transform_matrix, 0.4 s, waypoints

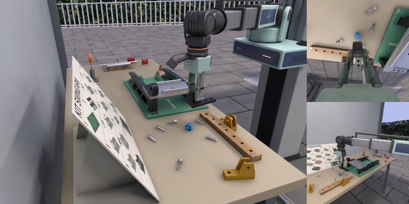R 658 365 931, 0 1 -100, 18 -98 -1, 23. Base. Camera 1010 989 1237, -28 -86 -43, -95 32 -3
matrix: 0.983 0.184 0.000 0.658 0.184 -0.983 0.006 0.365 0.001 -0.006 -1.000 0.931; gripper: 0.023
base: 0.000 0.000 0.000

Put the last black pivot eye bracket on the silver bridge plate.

matrix: 0.791 0.612 0.003 0.633 0.612 -0.791 0.002 0.321 0.004 0.000 -1.000 0.948; gripper: 0.000
